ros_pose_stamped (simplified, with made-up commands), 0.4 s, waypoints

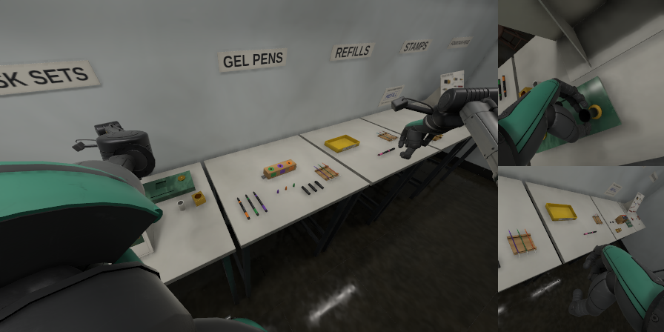R 728 -92 267, 0 -1 -100, 100 9 -1, 26, tips 16 19 107, 16 76 108, 6 43 75, -10 40 66, -22 39 60. L 213 753 96, 12 32 -94, 35 87 34, 25, tips 14 -24 124, 24 -65 125, 6 -63 125, -10 -40 66, -22 -39 60. Base. Head 35 38. Camera 84 50 580, 63 45 -63, 57 -82 -2
right_pose: {position: {x: 0.7282, y: -0.0925, z: 0.2670}, orientation: {x: 0.675, y: 0.738, z: -0.004, w: 0.001}}
right_gripper: {position: 0.0262}
right_thumb: {thumb_x: 0.0159, thumb_y: 0.0185, thumb_z: 0.1067}
right_index: {index_x: 0.0161, index_y: 0.0760, index_z: 0.1080}
right_middle: {middle_x: 0.0062, middle_y: 0.0434, middle_z: 0.0746}
right_ring: {ring_x: -0.0100, ring_y: 0.0402, ring_z: 0.0660}
right_little: {little_x: -0.0215, little_y: 0.0393, little_z: 0.0596}
left_pose: {position: {x: 0.2129, y: 0.7535, z: 0.0965}, orientation: {x: 0.184, y: 0.967, z: 0.171, w: 0.028}}
left_gripper: {position: 0.0253}
left_thumb: {thumb_x: 0.0136, thumb_y: -0.0237, thumb_z: 0.1242}
left_index: {index_x: 0.0239, index_y: -0.0647, index_z: 0.1252}
left_middle: {middle_x: 0.0064, middle_y: -0.0633, middle_z: 0.1252}
left_ring: {ring_x: -0.0103, ring_y: -0.0403, ring_z: 0.0656}
left_little: {little_x: -0.0217, little_y: -0.0389, little_z: 0.0596}
base: {forward: 0.0000, left: 0.0000, turn_left: 0.000}
head: {pan: 0.611, tilt: 0.656}

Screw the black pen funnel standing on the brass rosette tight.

right_pose: {position: {x: 0.7277, y: -0.0925, z: 0.2673}, orientation: {x: 0.675, y: 0.738, z: -0.004, w: 0.001}}
right_gripper: {position: 0.0268}
right_thumb: {thumb_x: 0.0160, thumb_y: 0.0184, thumb_z: 0.1068}
right_index: {index_x: 0.0158, index_y: 0.0761, index_z: 0.1080}
right_middle: {middle_x: 0.0062, middle_y: 0.0431, middle_z: 0.0741}
right_ring: {ring_x: -0.0101, ring_y: 0.0403, ring_z: 0.0656}
right_little: {little_x: -0.0213, little_y: 0.0393, little_z: 0.0597}
left_pose: {position: {x: 0.2118, y: 0.7532, z: 0.0960}, orientation: {x: 0.179, y: 0.969, z: 0.171, w: 0.026}}
left_gripper: {position: 0.0186}
left_thumb: {thumb_x: 0.0147, thumb_y: -0.0234, thumb_z: 0.1241}
left_index: {index_x: 0.0239, index_y: -0.0572, index_z: 0.1253}
left_middle: {middle_x: 0.0064, middle_y: -0.0554, middle_z: 0.1253}
left_ring: {ring_x: -0.0104, ring_y: -0.0402, ring_z: 0.0657}
left_little: {little_x: -0.0211, little_y: -0.0390, little_z: 0.0590}
head: {pan: 0.611, tilt: 0.655}
